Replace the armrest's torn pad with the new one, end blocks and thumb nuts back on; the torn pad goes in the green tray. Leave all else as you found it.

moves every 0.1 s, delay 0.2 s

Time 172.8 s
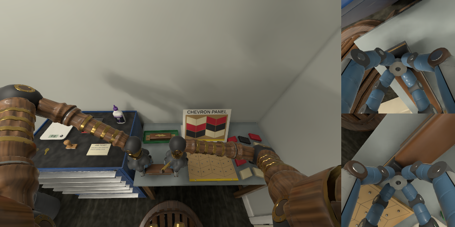C547 R506697319500600499512501599023t500479677i522499677m501521677r479501676e608639310 L453697318500600500482500598023t500521678i521500678m500479678r479500678e371563328

R500499498501554499500 L501498498500553500500
R500499498501549499500e477528465 L500498499500549500500e541468515
R500498498501530499500 L500498499500530500500
L500498499500510500500
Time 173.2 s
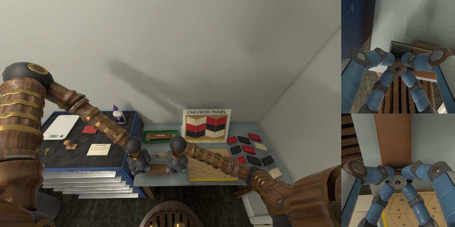C547 R505697319500600499581501558023t500478677i522500677m500521677r479499677e599658287 L453697318500600500560500580023t500521678i522500678m500479678r479499678e386549336

Lt500490495i485498492m499515492r514500493
Lt500491496i488498494m499512494r511500495
R500498498500500500500
Lr512500494
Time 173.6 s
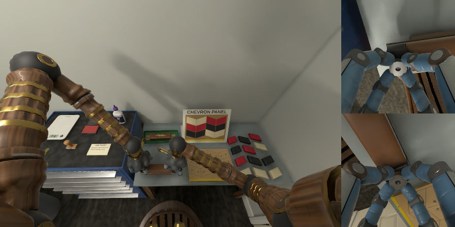C547 R505697319500600500594500534023t500478677i521500677m500521677r479499677e596662282 L453697318501600500580500561023t500521678i521500678m500479678r479499678e393544338

Rm497487493r513498493 L500498498
hold
hold
R500498498501497500500t500505498i493501497m499493497r507499497e505495508 L500498498500498500500t500495498i494499497m500506497r506500497e495502498
R501498498501495500500t500499500i499500500m500499500r500499500e508491513 L500498498500496500500t500500499i499500500m500501500r501500500e489506496
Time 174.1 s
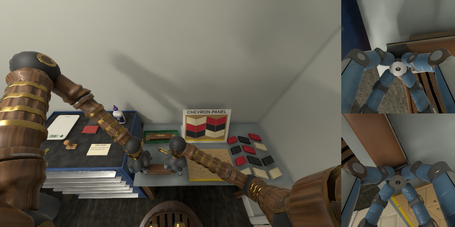C547 R505697319500600500594500534023t500478677i521500677m500521677r479499677e596662282 L453697318501600500579500561023t500521678i522500678m500478678r478499679e392544338

R501499498500495500500i501500500m500501500r499500500 L499498498500495500500t500501500i501500500m500499500r499500500e489506496
R500499499500495500500t500499499i501500499m500501499r499500499 L499498499500495500500t500501500i501499500m499498500r498500500e487508495
R500499499500495500500t500499499i501500499m500502499r498500499 L500499499500496500500t500501499i502499499r498500499e486509495
R500499499500493500500t500498500i501500500r498500500 L500500499500493500500t500502500i503500500m500497500r497500500e483514493
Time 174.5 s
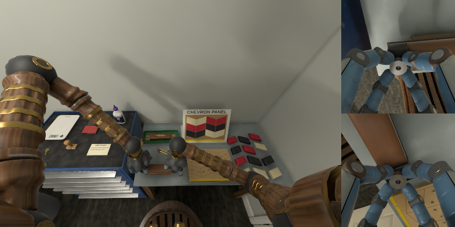C547 R505697319500600500591500540027t500476678i524500678m500523677r477499677e598660285 L453697318501600500575500566027t500524679i523500679m500477679r476499679e387547336

R500499499500480500500i501500499m500502500 L501500499500481500500t500505500i505500500m500495500r495500500e473524488
R500499499500467500500m500501500 L500499499500468500500
R500500499499459500500e517472534 L500499499500460501500r497501500
R501500499499453500500i501500500 L500500499500454501500m500498500
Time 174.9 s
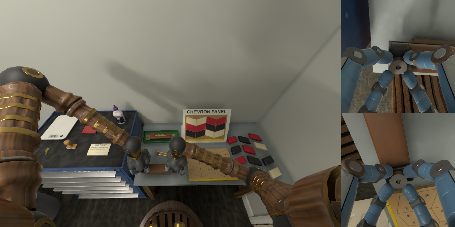C547 R505697319501600501580499560031t500474677i525500677m500525677r475499677e600657290 L453696318501600499559500581035t500528679i527500679m500473679r473499679e379553333

R501499499499449501500t500498500i502500501m500502501r498501501 L501500499500450500500i501500500
R500499499499447501500t500498501i503500502m500503502r497501502e513460540 L500500499501449500500
R500499499500446501500t500498501m500504502r496501502 L500500499501448501500
R501499499500447500500i502500501 L501500499500448501500
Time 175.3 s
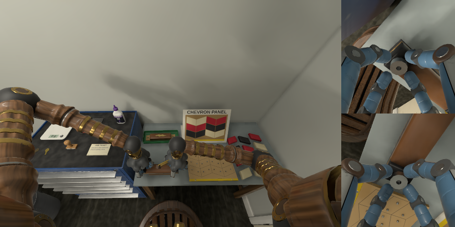C547 R505697319500600500519500598033t500473678i526500677m500526677r474500677e607644305 L453696318501600499491501600039t500529679i529500679m500471679r471500679e367567325

R501499500499447500500t500499500e502458535 L501499499500448500500
R501500499499447500500 L500499499500448500500
R500499499499447501500 L500500499500449501500
R500499499499447500500e494458529 L501500499501449501500
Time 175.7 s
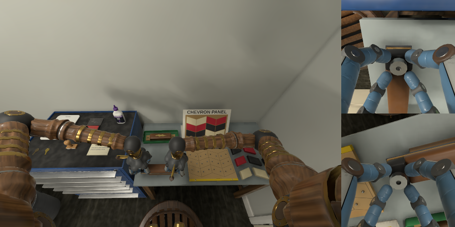C547 R505697319501600501441500580037t500471678i529500678m500529679r471500679e609625322 L453696318501600499422501562039t500529679i529500679m500471679r471500679e357584314

R501499500499447500500 L501500499501448501500
R501499499499447500500 L500500498500448500500
R501499499499447500500 L501500499500448500500
R500499499500447501500e486461520 L501500499500448501500
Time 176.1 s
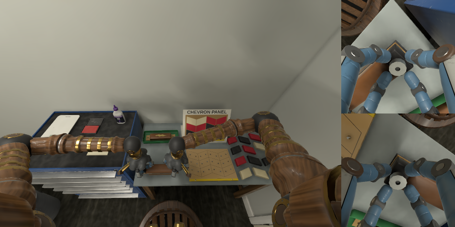C547 R506697319501600500400501501038t500471678i529500679m500529679r471500679e604603337 L453696318501600499403501477039t500529679i529500679m500471679r471500679e352607298

R501499499500449501500 L501500499500450501500e505531479
R501499500499454500500 L501499499500455501500e505523484
R501499500499458500500 L501499500501459501500
R501499499500456500500 L501500499500457501500
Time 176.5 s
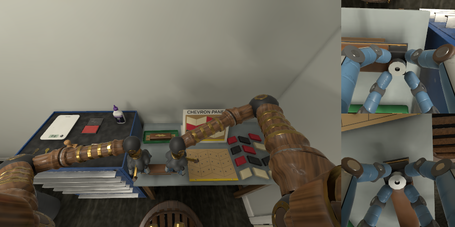C547 R505697319500600500428500430038t500471678i529500679m500529679r471500679e597586346 L453696318501600499445500416039t500529679i529500679m500471679r471500679e354621287

R501499499500451500500e478467512 L501500498500452500500
R500499499500447500500 L500499498500449501500
R500499499500447500500 L500499499500449501500
R501499499500464500500e480475506 L501500499501464501500
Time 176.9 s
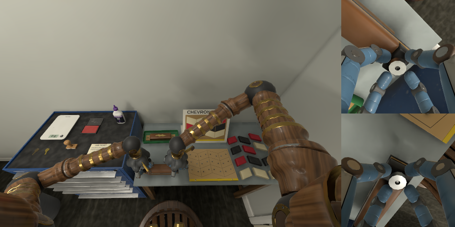C547 R505697319500600500484500401038t500471678i529500679m500529679r471500679e591576350 L453696318501600499505499400039t500529679i529500679m500471679r471500679e357633277

R501499499499486500500 L501500499501486501500
hold
R501500500500500500500
L501499500500500500500
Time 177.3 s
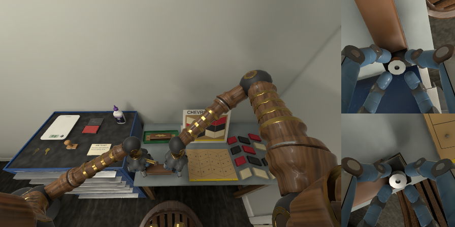C547 R506697319500600500527500404038t500471678i529500679m500529679r471500679e583566353 L453697318501600499546499411039t500529679i529500679m500471679r471500679e364645267

L501499499
Rt500503500i497500500m500497500r504500500 Lt500496500i496500500m500503500r504500500e499499505
R501499498500499500500t500508500i491500500m500491500r505500500 Lt500491500i491500500m500509500r509500500e496495508
Rt500509500i490500500m500493500r505500499 L501499500500499500500t500498499i497500499m500503499r503500499e496494508
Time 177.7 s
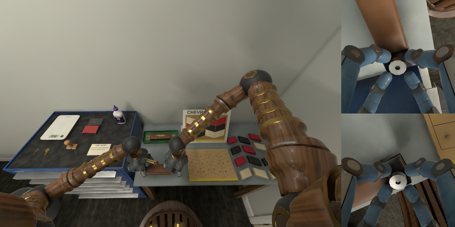C547 R505697319500600500527500404038t500471678i529500679m500529679r471500679e582566353 L453697318501600499546499411039t500529679i529500679m500471679r471500679e364645267

R501500499500499500500t500504501i495500500m500495500r506500500 L501499499500498500500t500495497i491500496m500509496r509500496e499496505
R501500499500498501500t500498500i499500500m500496500 L501499499500498500500t500492495i487500493m500512493r512500493
Rt500502499i497500499m500498499r501500500 L501499499t500494497i490500495m500509496r508500496
R501500499500499500500t500508496i490500495m500491495r507500495 L501499499500498500500t500494497i489500494m500509495r509500495
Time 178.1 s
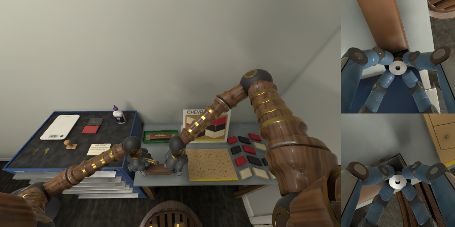C547 R506696319500600500529500404025t500477680i522500679m500522679r477500679e582565353 L453696318500600499548499412027t500523678i524500678m500477677r478500677e363642269

R500500499500498500500t500512494i484500491m500487492r513500492 Lm501510495r510500495
R500500499500505500500t500511495i485500492 L501498499500506500500
R500499499500525500500m501487493 L501498499501527500500
R501499499500543500500t500511495i484499492m500485493r514499493 L501499499501546500500
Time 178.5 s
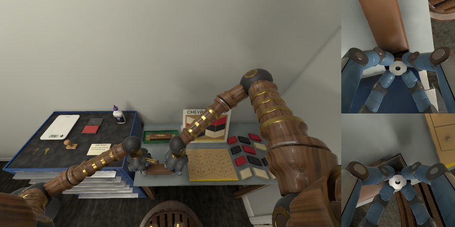C547 R506697319500600500528500404023t500479678i521500679m500521678r478500678e583566352 L453696318501600499546499411025t500523677i523499678m500478677r478500677e363642270

R501499498500550500500t500512494i481499490m500483491r516499492 L501499499500553500500t500493497i488501494m501511495r511500495
R501499498501551500500t500513493i480500489m500481490r517499491e523531490 L501498499500554500500t500492496i486501493m501513494r513499493
R501499499501551500500 L501498499500554500500t500490495i484501491m501515492r515499492
R500499499500550500500 L501499499500554499500
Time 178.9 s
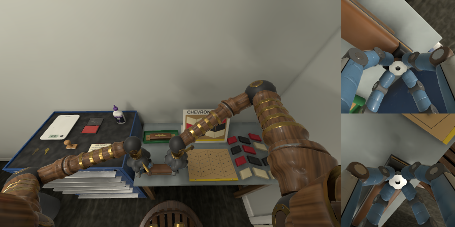C547 R506697319500600500467500406022t500479679i520500679m500521678r478501678e591576350 L453697318500600500482500402025t500522677i523499678m499478677r478500677e356630280

R501499499500550500500 L501499499499554499500r515500492
R501499499501550500500 L501498499499553500500e499455534
R501499499501550500500 L501498498500553500500
R501499499500551500500e513534481 L500499498500554499500
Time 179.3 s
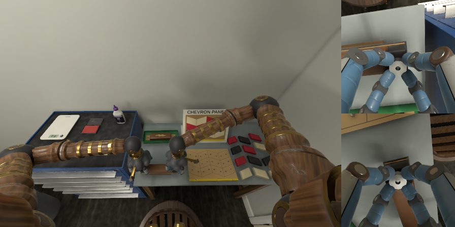C547 R506697319500600500410500456022t500479679i520500679m501521679r479501678e600591343 L453697318500600500415500447024t500522677i522500677m499478677r478500677e353611295

R501499499500551500500 L500498498500554499500
R501499499501550500500 L500498499500554500500
R501499498501550500500m499481489r517497490 L500498499500554500500
R501499498501550500500 L500498499500553500500
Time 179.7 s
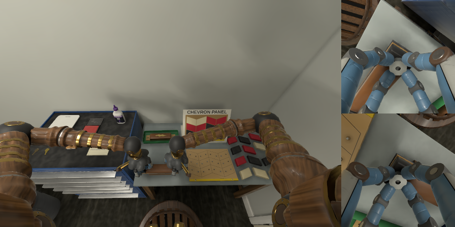C547 R505697319500600499405500532022t500479679i521500679m501521679r479501678e606607334 L453697318500600500404500527024t500522677i522500677m499478677r478500677e355592308

R501499499500550500500e503536473 L500499499500553500500e521458527
R501499498500550500500 L500499499500554500500
R501499498501551499500 L500498499500554500500
R501499498501551499500e495537468 L500498499500554500500
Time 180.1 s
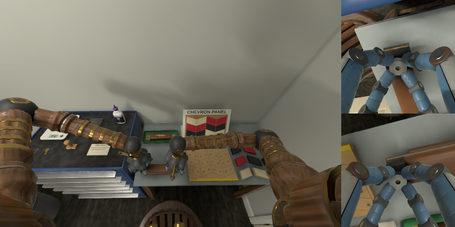C547 R505697319499600499464500593022t500479679i521500679m501521678r479501678e610628319 L453697318500600500465500594024t500522677i522500677m499478677r478500677e366570323

R501499498500550500500 L500499499500554500500
R501499498500550500500 L500499499500553500500
R501499498501550499500e486534465 L500498499500553500500
R500499498501550499500 L500498499500547500500
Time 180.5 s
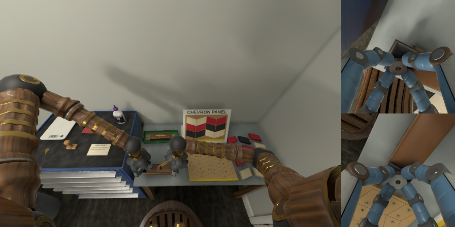C547 R505697319499600499531501595022t500479679i521500679m501521678r479501678e608641307 L453697318501600500536500593024t500522677i522500677m499478677r478500677e375559330

R500499498501550499500 L500498499500526500500
R501499498500544499500e480527467 L501498499500508500500
R500499498500524499500i480501489m498482490r516497491
R500499498501507499500 Li485502492m503515492r515498492
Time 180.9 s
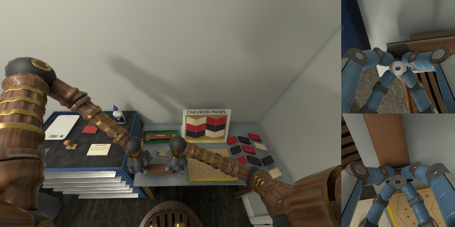C547 R505697319500600499591501540022t500479679i521499679m501520678r479500678e599659286 L453697318501600500579500561024t500522677i522499677m499478677r478501677e388547336

hold
hold
R500499498500500500500t500509496i487501494m499488494r511498495e502497505 Lt500494497i490501495m502510495r510499495e499501499
Rt500502499i497500499m500497499r503500499e504494509 L500499499500501500500t500499499i497500499m500502499r502500499e495504498
